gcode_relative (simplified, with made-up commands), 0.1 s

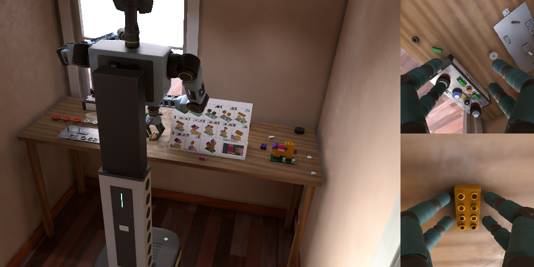R 348 13 823, 0 0 -100, 8 100 0, 41, tips 18 -29 131, 19 29 131, -19 29 131, -19 -29 131. L 448 201 1127, 1 0 -100, -78 63 -1, 62, tips 18 39 131, 19 -39 131, -19 -38 131, -19 38 131. Base. Camera -1383 -568 1904, 85 15 -50, 21 -98 5

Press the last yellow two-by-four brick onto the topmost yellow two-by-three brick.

T1 G91 G1 X0.0 Y0.0 Z0.0 A0.0 B0.0 C0.0 S41.8
T2 G91 G1 X0.0 Y0.0 Z0.0 A0.0 B0.0 C0.0 S61.3
